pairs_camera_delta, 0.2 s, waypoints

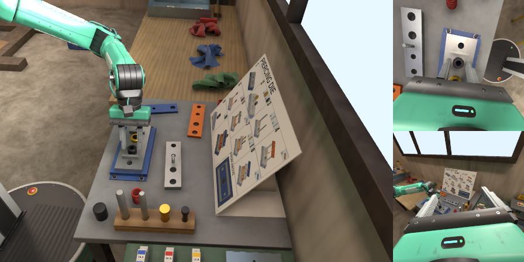R -324 11 340, 82 -23 52, 55 51 -66, 110. L -197 43 830, -6 91 41, -100 -5 -2, 37. Camera 671, 5 -72 -69

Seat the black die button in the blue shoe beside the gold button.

R: position x=+0 y=+1 z=+0 rotation rx=+0.0 ry=+0.0 rz=+0.0 | L: position x=+1 y=-5 z=-5 rotation rx=+10.0 ry=+0.3 rz=+0.4
